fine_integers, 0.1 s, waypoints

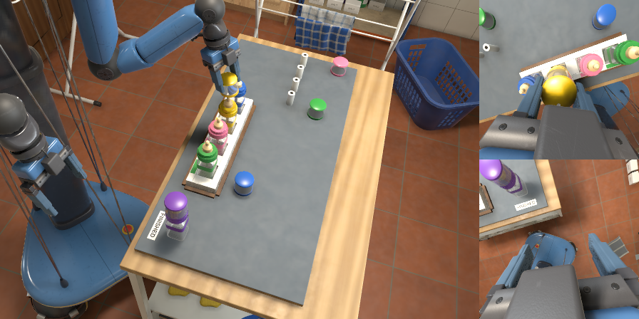R 374 -55 1110, 28 16 -95, 48 -88 0, 94. L 277 465 1084, 25 12 -96, 8 -99 -11, 51. Base. Camera 985 -130 1950, -44 42 -80, 62 79 7
37425,-5486,111012,-29256,-7444,-4886,9400,27725,46471,108402,-29977,-923,-3863,5065,0,0,0

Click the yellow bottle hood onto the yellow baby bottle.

37454,-5470,110978,-29263,-7394,-4842,9400,27348,46987,106690,-30346,-1371,-3451,4273,-35,47,2
